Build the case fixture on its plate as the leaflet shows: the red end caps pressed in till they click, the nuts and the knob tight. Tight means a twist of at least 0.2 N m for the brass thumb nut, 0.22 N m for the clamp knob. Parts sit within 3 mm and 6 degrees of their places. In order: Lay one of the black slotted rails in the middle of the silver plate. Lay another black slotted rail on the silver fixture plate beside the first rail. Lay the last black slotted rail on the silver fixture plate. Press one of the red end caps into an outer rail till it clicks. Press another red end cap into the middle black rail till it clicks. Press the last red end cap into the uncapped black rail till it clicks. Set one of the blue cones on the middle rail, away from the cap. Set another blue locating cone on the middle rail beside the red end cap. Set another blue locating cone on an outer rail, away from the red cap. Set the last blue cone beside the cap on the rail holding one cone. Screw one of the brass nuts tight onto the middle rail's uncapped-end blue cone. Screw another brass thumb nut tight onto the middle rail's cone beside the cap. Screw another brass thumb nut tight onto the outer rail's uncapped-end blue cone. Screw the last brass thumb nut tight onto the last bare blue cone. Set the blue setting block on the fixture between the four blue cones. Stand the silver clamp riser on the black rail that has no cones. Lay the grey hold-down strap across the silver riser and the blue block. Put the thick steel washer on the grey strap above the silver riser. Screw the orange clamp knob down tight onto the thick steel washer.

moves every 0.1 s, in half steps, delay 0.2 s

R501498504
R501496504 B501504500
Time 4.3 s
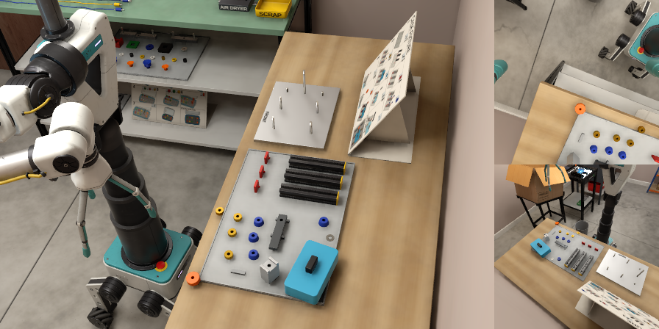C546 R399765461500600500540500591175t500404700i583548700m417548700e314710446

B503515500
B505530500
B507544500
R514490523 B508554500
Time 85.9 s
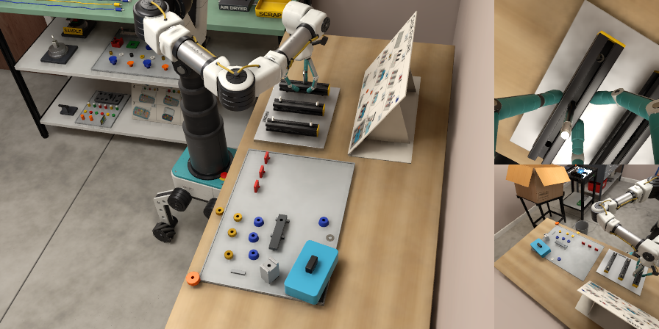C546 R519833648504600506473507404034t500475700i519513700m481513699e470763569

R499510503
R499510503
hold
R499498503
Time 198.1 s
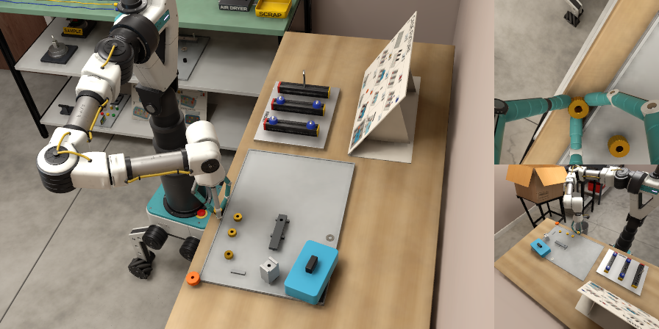C546 R448842526500600500596500473019t500486698i515509699m486508699e365755498

R499494503
R499478503i485492494
R499458504
R504430511
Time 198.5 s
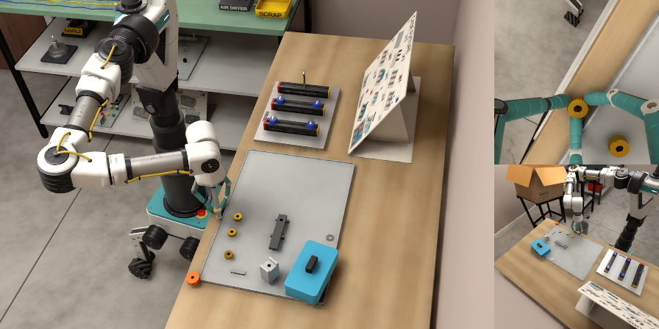C546 R448842526500600500596500473019t500485699i515508699m486507699e365755498

R514408521500498500500
R531404540500492500500
R551416561500488500500e572496488
R568444580500484500500e604500487
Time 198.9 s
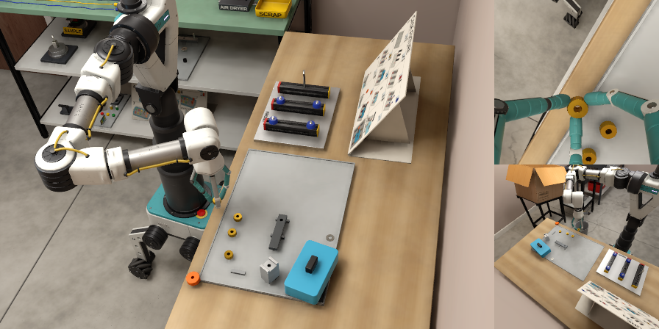C546 R450829528500600500596500474019t500485699i515508699m486507699e366754498

R578468591501482502500
R582486596501480502500
R583494598500480500500
R584498600499480498500
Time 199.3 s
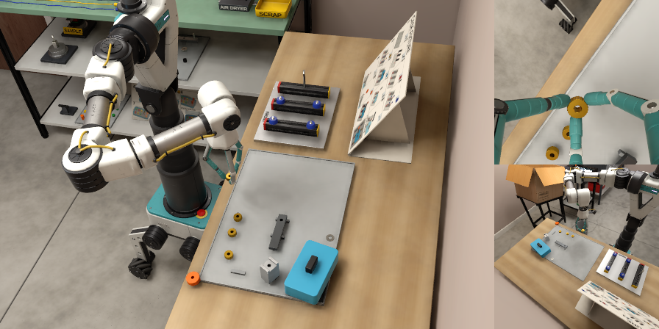C546 R461820541500600500599500483019t500485699i515508699m486507699e383754496

R584498600499480498500
R582498601500480500500
R581496599500480500500e625502543
R583496598499480498500
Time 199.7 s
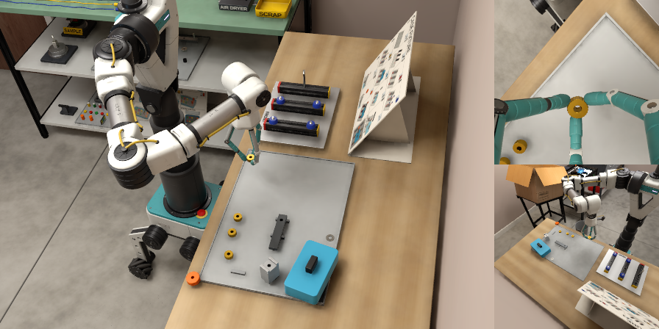C546 R476820558500600500600500496019t500485699i515508699m486507699e409757499

R583496598501480497500
R583498598501480497500
R583498598501480497500
R584498600499480498500
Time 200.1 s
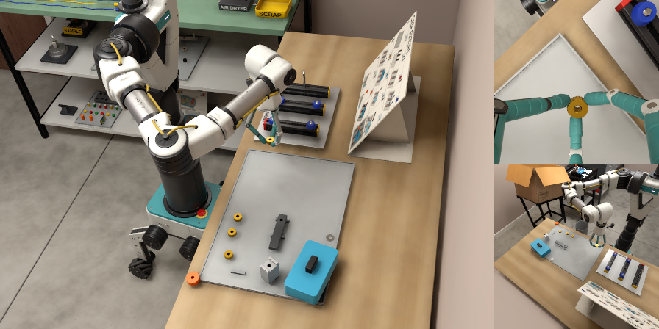C546 R491820576500600500600500508019t500485699i515508699m486507699e432757508

R582498601499482498500
R584496600499480498500
R583496598499480498500t500511496i484492494m516492494
R583498598501480497500
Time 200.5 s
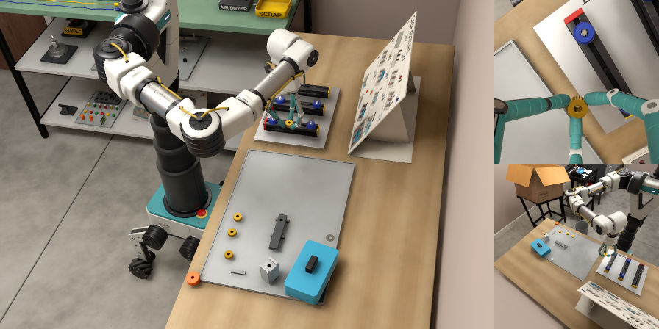C546 R506820593500600500598500520019t500485699i515508699m486507699e451757521

R580498597501480497500t500512496i482491493m518491493
R577498594501482497500t500513496i480489492m520490492
R573496587499484498500t500514495i479488491m521489491
R558498569499486498500
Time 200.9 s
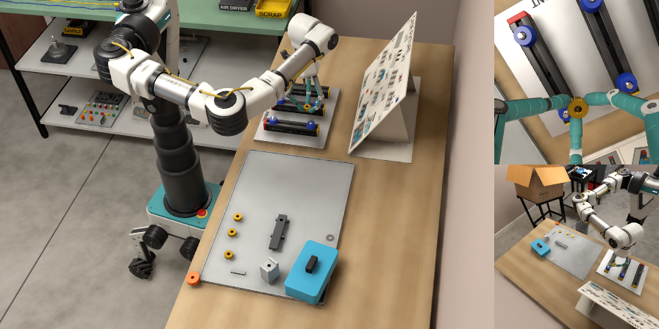C546 R521820610500600500595500532019t500486698i515508699m486507699e465756538

R541498549499490498500
R520498527
hold
hold
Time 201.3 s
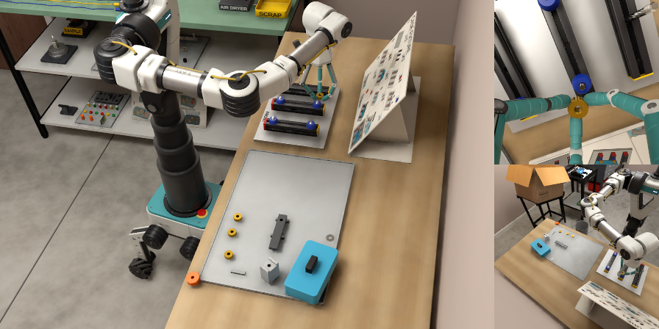C546 R531820621500600500592501539019t500486698i515508699m486508699e473755553

hold
R499498503
hold
R497500503
R496502506
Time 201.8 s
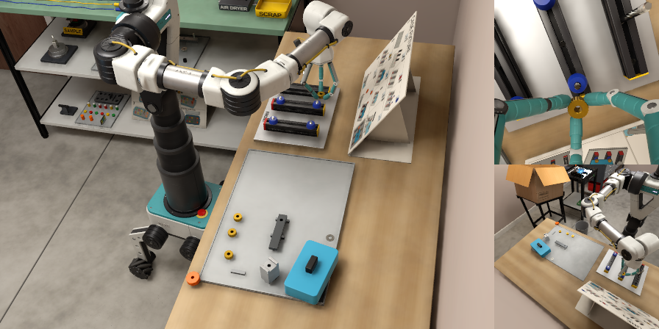C546 R532820622500600500592500539019t500486698i515508699m486508699e474755554

R494504506
R492506507
R492506507500498500500
R492506507
R492506507
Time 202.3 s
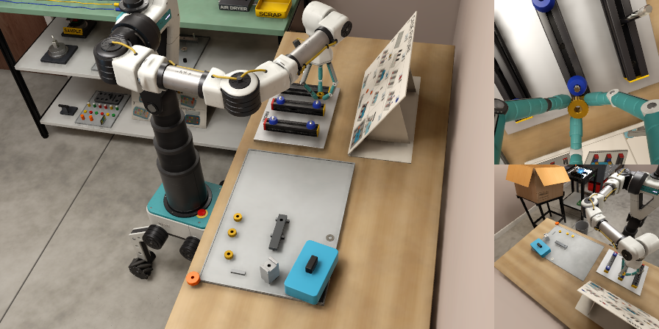C546 R531821622500600500592500539019t500486698i515508699m486508699e474755554

R492506507
R492506507
R492504507
R494506506
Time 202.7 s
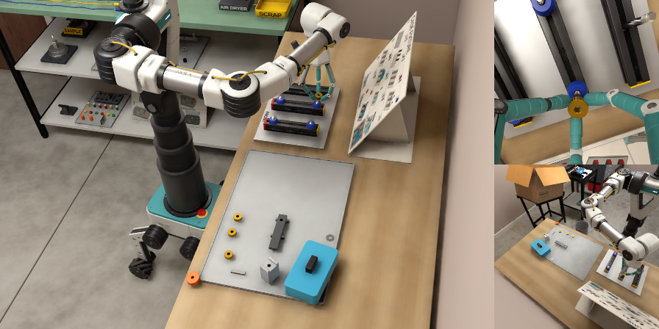C546 R530822623500600500592500540019t500486698i515508699m486508699e474756554

R496508506
R497510503
R497512503
R499512503
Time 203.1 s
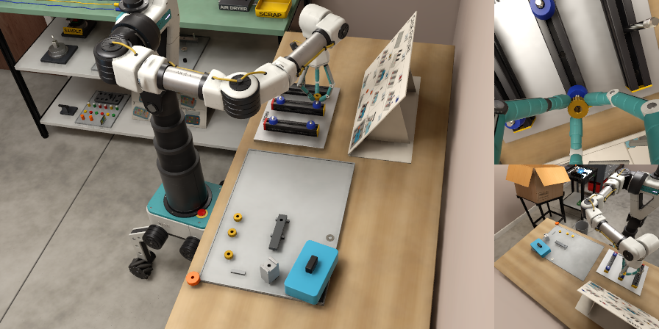C546 R529824624500600500592500540019t500486698i515508699m486508699e474757554

R499512503t500513496m522490491
R499508503
hold
R499498503
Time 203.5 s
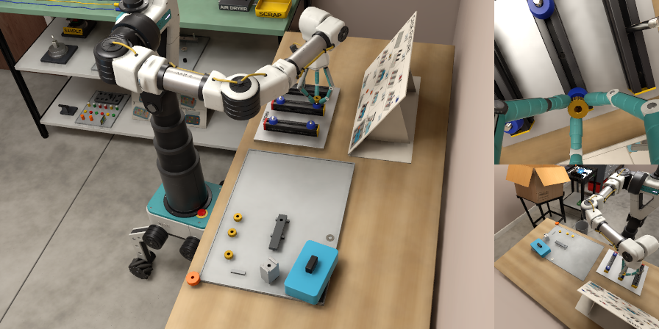C546 R528826624500600500592500540019t500486698i515508699m486508699e474758554

hold
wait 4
R499498503500544500500
R501498502500588500500
R501500504500620500500
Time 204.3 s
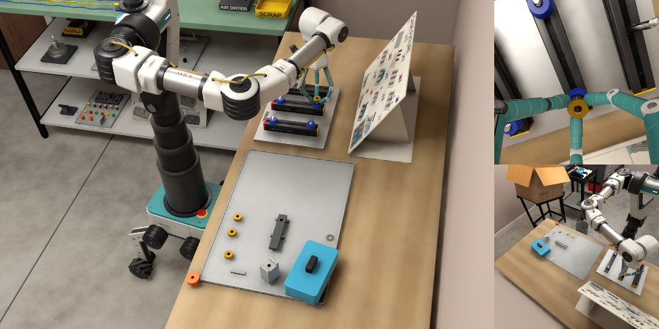C546 R528826624500600500592500540019t500486698i515508699m486508699e473758554

R501500504500628500500i477491491m520488491
R501500504500630500500
R501500504500632500500
R501498504500632500500
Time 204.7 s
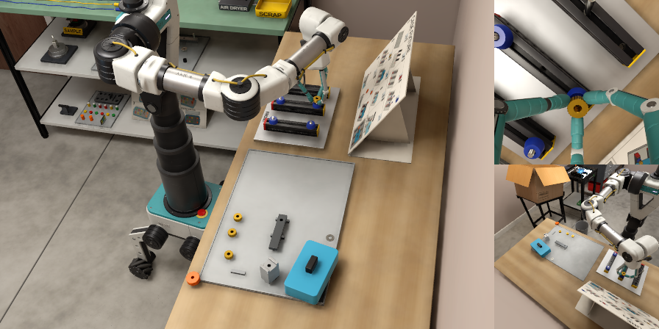C546 R529826624500600500598500480019t500485699i516507699m487508699e474759554

R501498502500630500500
R503500501500630500500e499518503
R501500502500630500500
R501500502500632500500i478491492m520488492
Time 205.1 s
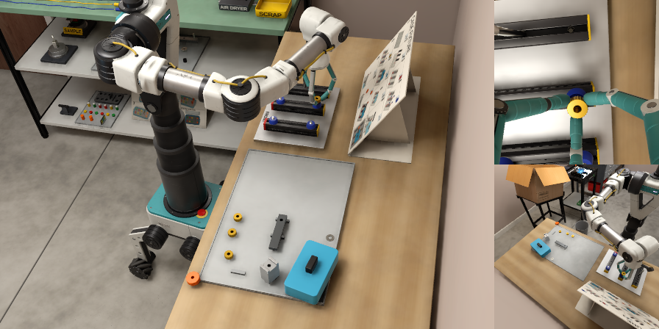C546 R529826624500600500554500416019t500485699i515507699m486507699e474761554

R501498502498632501500
R500500500498630501500
R500500500498630501500
R498500501499630498500
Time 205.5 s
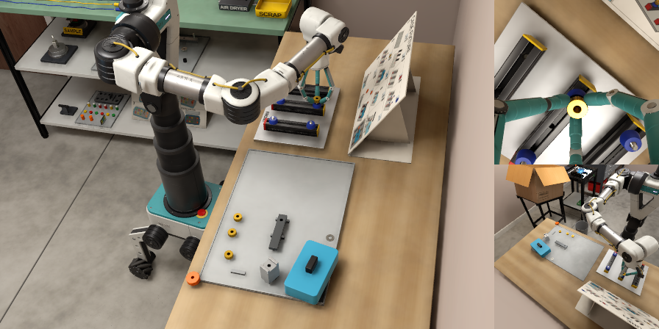C546 R529826624500600501478501402019t500485699i514508699m486507699e473763555

R498500501499632498500e496522501
R498500501500630500500
R499500503500630500500i480490492m522490491
R499500503500630500500
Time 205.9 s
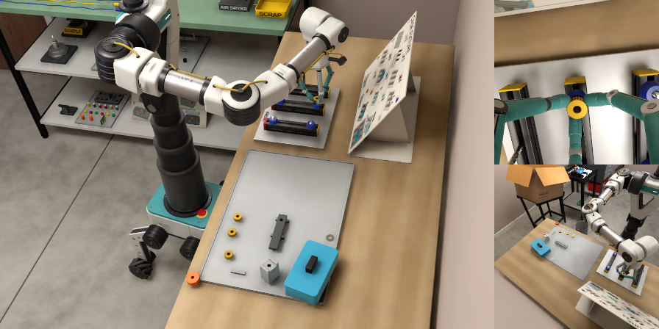C546 R529826624500600500415501447019t500485699i514508699m485506699e473765555

R499498503498630501500
R499500503500630500500e501500502
R499500503500632500500
R499500503500632500500
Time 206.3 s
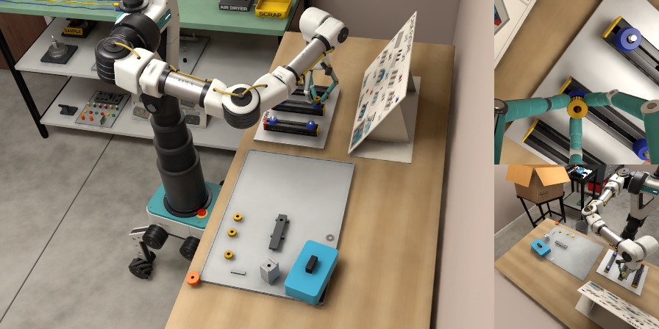C546 R529826624500600500403500524019t500485699i514508699m485507699e473768556

R499500503501630502500
R499500503500630500500e503496501
R499498503500630500500e501490496
R499498503500630500500
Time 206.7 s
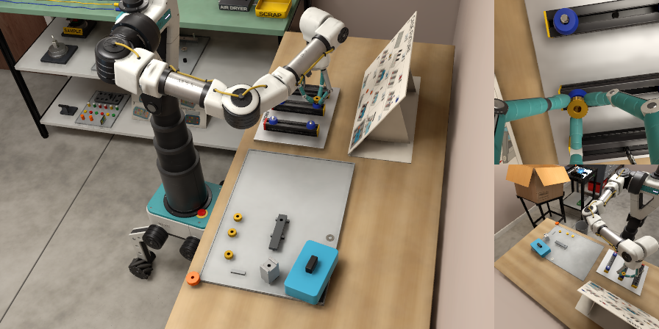C546 R529826624500600500449500586019t500485699i515508699m486507699e473769556

R499500503500624500500
R499500504500588500500
hold
hold
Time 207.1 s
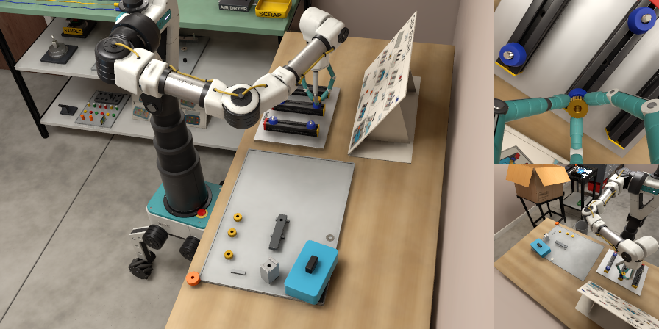C546 R529826624500600500525500597019t500485699i515508699m486508699e473769556

Rt500515495i479490492m520488492
hold
Rt500511496i484493494m515491494
R499500504500498500500t500504499i495497498m505497498
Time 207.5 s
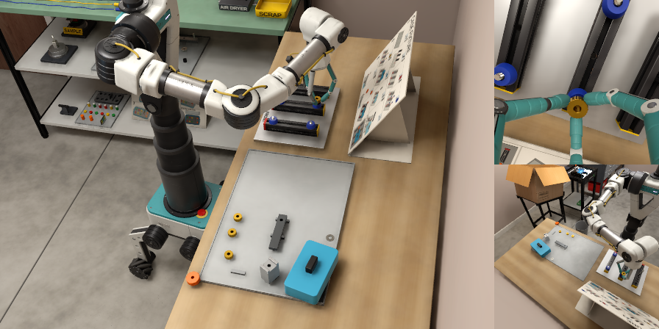C546 R529827624500600500543500590019t500485699i515507699m486507699e473769556

R499500503500486500500t500499500i501500500m500501500
R499500503500446500500t500499500i501501500m499501500
R499498503500404500500t500499500i502501500m499502500
R499498503500372500500t500498500i502501500m499502500
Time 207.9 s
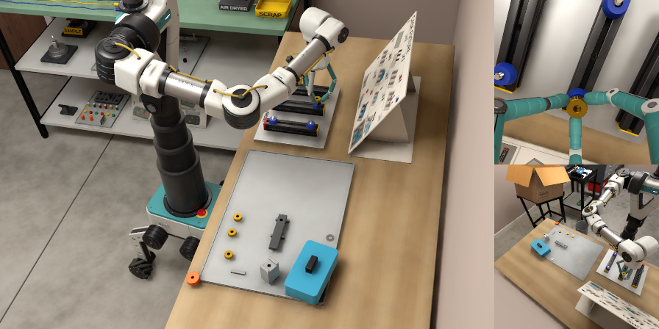C546 R529827624500600500541500591021t500484699i516508699m485507699e473769556

R499498503500362500500t500497500i503501500m498502500
R499498503500358500500i502501500
R499498504500358500500i501501500m498501500
R499498503500358500500t500499500i500501500m499501500
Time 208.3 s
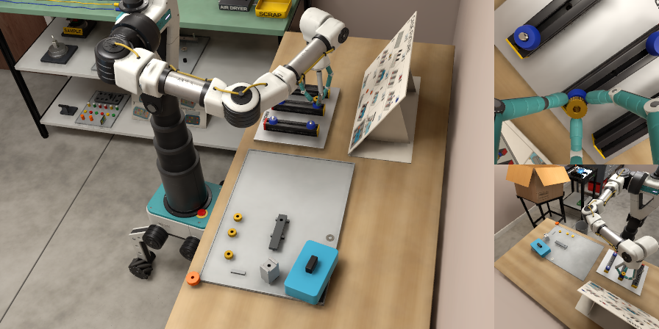C546 R529827624500600500476500597026t500481699i518509699m483509699e473767556

R499498503499358498500t500499500m499501500
R499496503499358498500
R499498503500358500500
R499498503500358500500
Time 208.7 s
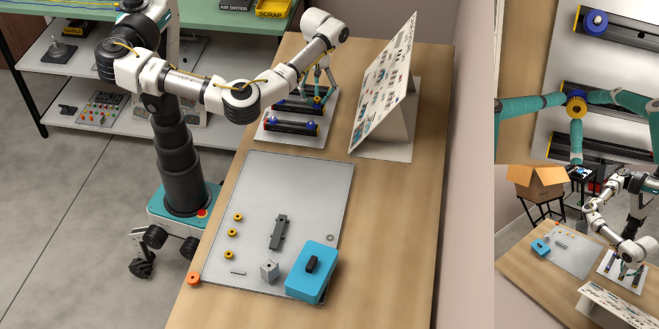C546 R529827624500600500411500545030t500479699i519510699m481510699e473763555

R499498503500358500500t500499500
R499498503500358500500
R499498503500358500500
R499498503500358500500
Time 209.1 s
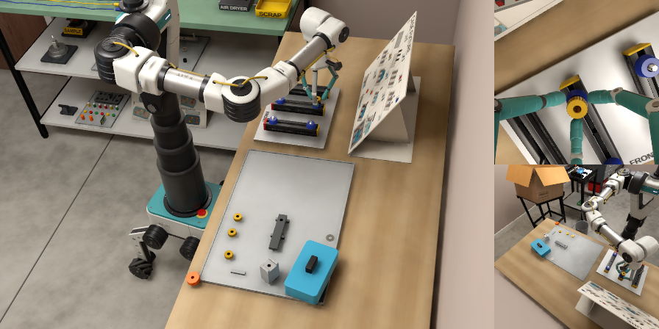C546 R529827624500600500408500461031t500478699i519511699m481511699e474761555

R499498503500358500500
R499498503500358500500
R499496503500358500500
R499498503500358500500
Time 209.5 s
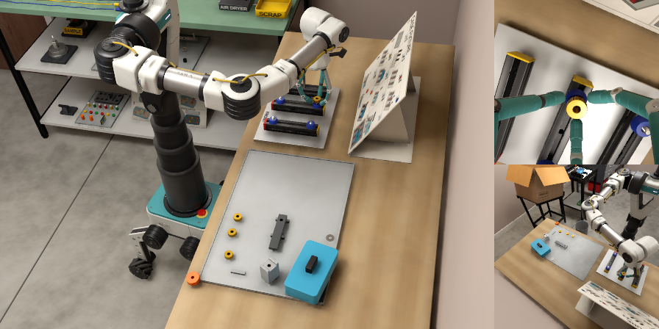C546 R529827624500600500470500404031t500478699i519511699m481511699e474759554

R498498501500358500500
R499498503500360500500
R501498502500360500500
R499498503500358500500
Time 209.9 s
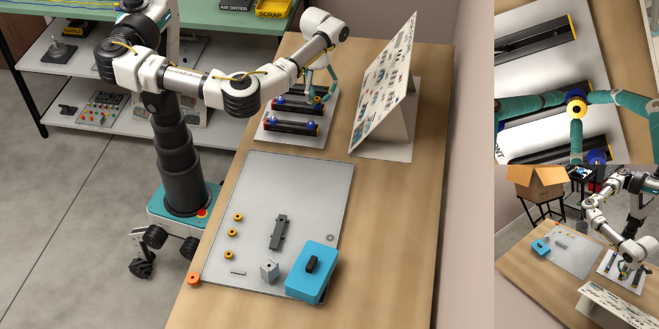C546 R529826624500600500554500416031t500478699i519511699m481511699e474757554

R499498503500358500500e500502500
R499498503500358500500
R499498503500366500500
R499498503500406500500
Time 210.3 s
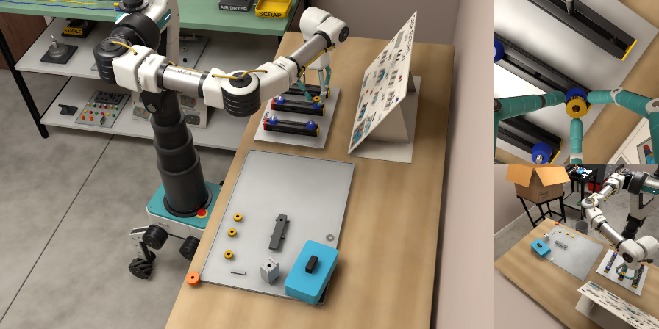C546 R529826624500600500599500486031t500478699i519511699m481511699e474756554

R499498503500452500500
hold
hold
hold
